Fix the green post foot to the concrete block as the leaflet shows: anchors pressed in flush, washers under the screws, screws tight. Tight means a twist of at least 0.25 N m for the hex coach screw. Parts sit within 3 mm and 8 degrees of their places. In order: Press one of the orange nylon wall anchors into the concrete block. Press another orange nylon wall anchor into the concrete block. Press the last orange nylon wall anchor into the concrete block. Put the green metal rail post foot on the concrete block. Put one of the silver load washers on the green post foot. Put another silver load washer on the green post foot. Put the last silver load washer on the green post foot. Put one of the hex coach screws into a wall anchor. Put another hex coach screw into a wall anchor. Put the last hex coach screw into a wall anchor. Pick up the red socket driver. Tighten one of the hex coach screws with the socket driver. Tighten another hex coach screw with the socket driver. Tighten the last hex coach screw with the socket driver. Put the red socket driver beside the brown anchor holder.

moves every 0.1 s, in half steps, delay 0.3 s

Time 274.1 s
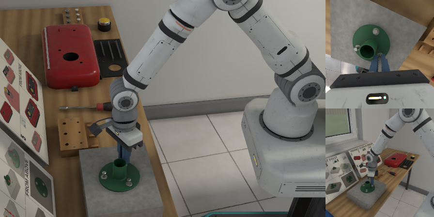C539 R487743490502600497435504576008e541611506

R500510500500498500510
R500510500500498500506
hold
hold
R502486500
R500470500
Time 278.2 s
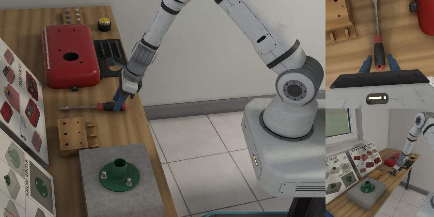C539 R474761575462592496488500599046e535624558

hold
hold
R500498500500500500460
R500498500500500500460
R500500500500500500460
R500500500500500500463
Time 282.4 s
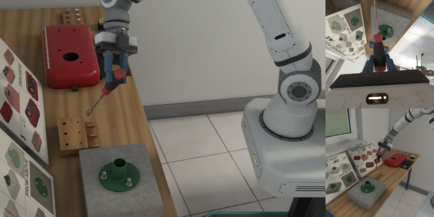C539 R478691513507569428586532540032e552602537

R504480462480514469500
R502480462480514469500
R501500467483510474500
R500532480490506481500
R500554490494504489500
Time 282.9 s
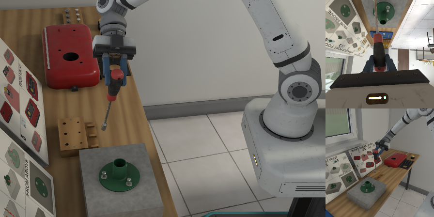C539 R479686503513553416596513523032e549604536

R501554496
R502536500
R502516500
hold
R500500500
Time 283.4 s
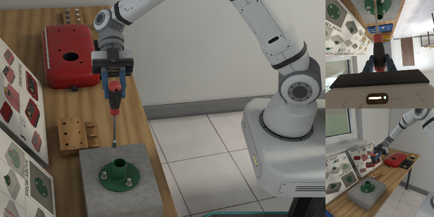C539 R479693498515543411599500517032e542610536

hold
hold
R500508500
R500520500
R500528502
R500526502
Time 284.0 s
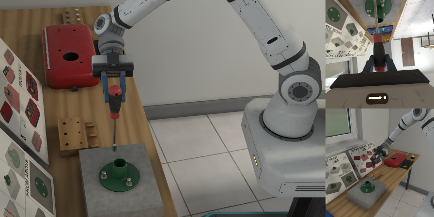C539 R479696498515543411599500517032e541610537

R502522500
R502520500
hold
R500514500500500500500
hold
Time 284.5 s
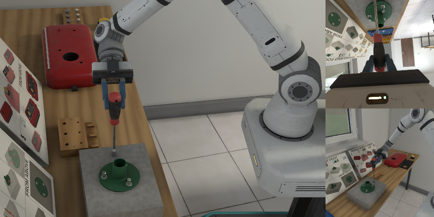C539 R479701499515543411599500517032e539613537

hold
hold
R498514498516500501500
R498514498530500504500
R498516502541500507500
R499516504545500510500
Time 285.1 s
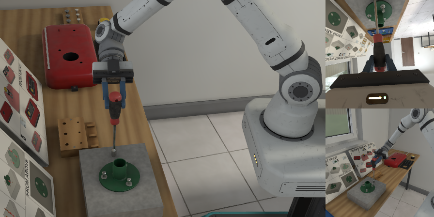C539 R479701499515542411599501517032e538613538

R497516505545500510500
R497516503543502509500
R497516503541502509500
R497516505543502509500
R497516503543500509500
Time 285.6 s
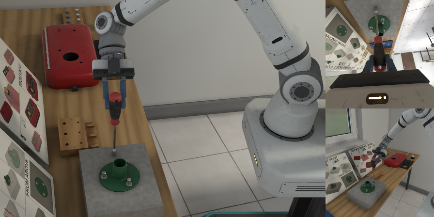C539 R480702499513567427598500518032e545607532

R499516506543500507500
R498516508543500507500
R496514507543500507500
R498514508545500508500
R498514508545500508500
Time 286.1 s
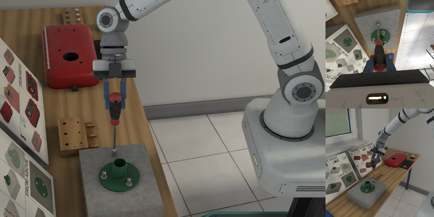C539 R479703499508586449599501517030e552601526

R498514508543500507500
R498510508541500507500
R499506506540500507500
R500498502535500508500
R500498500523500505500
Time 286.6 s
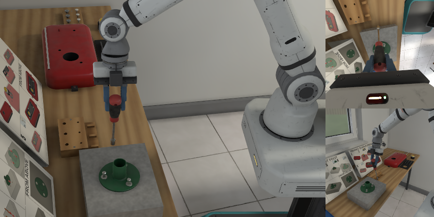C539 R479705501502599484599500517031e557598519

hold
hold
hold
R500494502492500498500
R499490504482500498500
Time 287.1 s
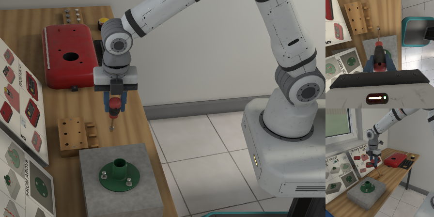C539 R478705501498600504598501517031e558598514

R498486508474500496500
R500484508468500495500
R498484508464500494500
R498486510462500494500
R498490510460500493500
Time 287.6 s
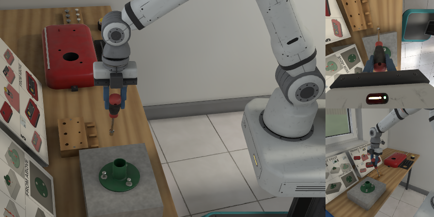C539 R478703502500600491599501517031e559597517

R498496510462500494500
R498498510466500495500
R498498508471500494500
R499498504479500495500
R499498504486500497500
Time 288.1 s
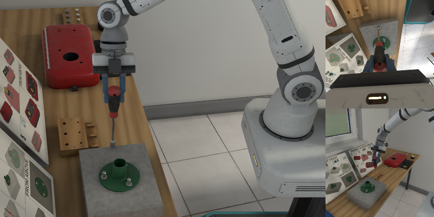C539 R478701505506591459599501517031e556599525

hold
R502500500498500500500
hold
hold
hold
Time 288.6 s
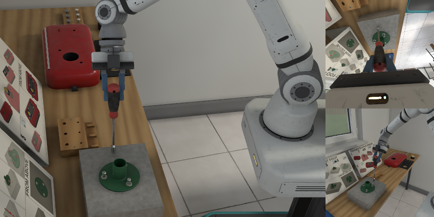C539 R478700506508584447599501517031e552601529

R501508504496500499500
R500518508492500498500
R500526508
R500524502
R500522498
hold
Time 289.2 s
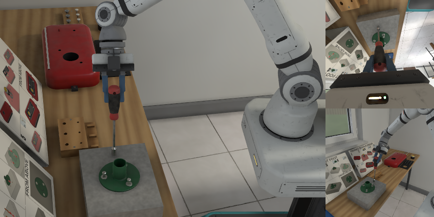C539 R478702506509583445599501517031e551602530

hold
R500518498514500503500
R502514500526500504500
R501514504534500505500
R499514506536500506500
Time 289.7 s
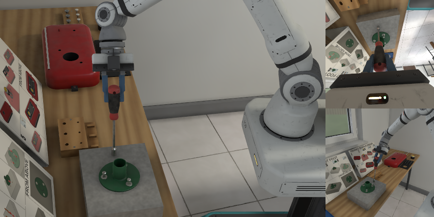C539 R478703507509582443599501517031e549603531

R499514506536500506500
R499514506538500506500
R499514506540500507500
R499514506538500506500
R499514506538500506500
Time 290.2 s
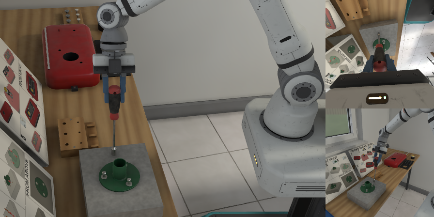C539 R478703507506591459599501517032e553600527

R499514504536500506500
R502514490534500505500
R504512474530500504500
R504512470524500503500
R503512476518500502500
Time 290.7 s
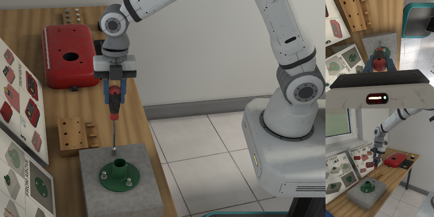C539 R478703507501599486598501517032e557598521

R503512488
hold
R500512500
hold
hold
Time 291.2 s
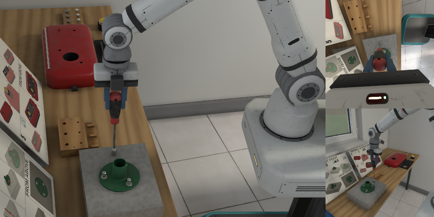C539 R479703502499600500598501517031e559597515

R500502500
R502488500
R502470500
R502454500
R500456500
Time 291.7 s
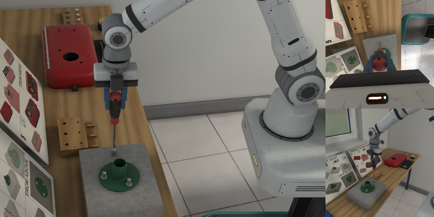C539 R479703502499600500598501517031e559597515

R500468502
R500482500
hold
R500498500
hold
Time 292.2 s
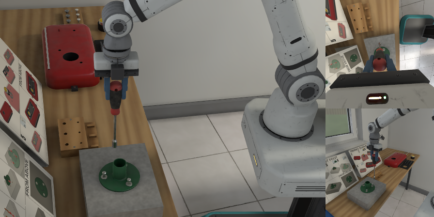C539 R479694502499600500598501517031e562595516

hold
R505500495502456500500
R510502492504410501500
R517502489503384503500
R519502490502382500500
R521500486500380498500
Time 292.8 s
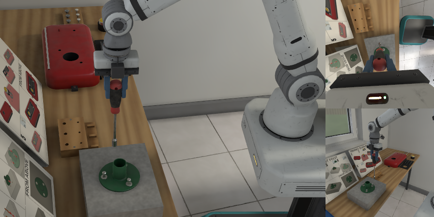C539 R479694502499600500596501526031e563595516

R520498482500380498500
R521498480500378500500
R519500480500378500500
R515500479500378500500
R511500478502380500500
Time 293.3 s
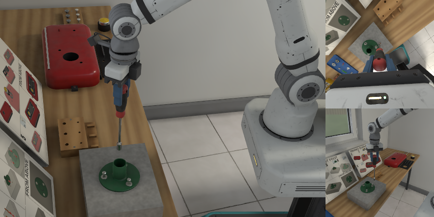C539 R483695499498600501537500593031e567594515

R507498479502380500500
R504498482500380500500
R501500488500380500500
R497500493500382500500
R497498495502384500500
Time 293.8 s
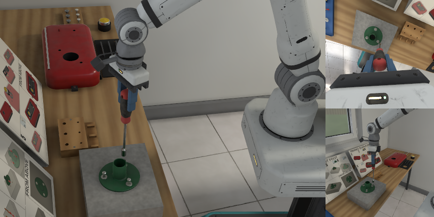C539 R487694493498600500429499571031e569593514

R497498497502384500500
R498500500500384500500
R498500500500384500500
R498500500500384500500
R498500498500384502500
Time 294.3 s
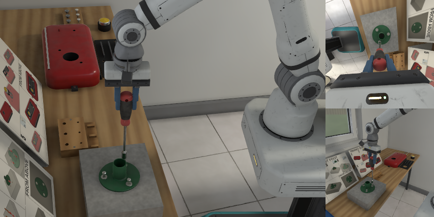C539 R486694491499600499403499476031e568593513

R499502496500386500500
R501504496502392500500
R500504498502428500500
hold
hold
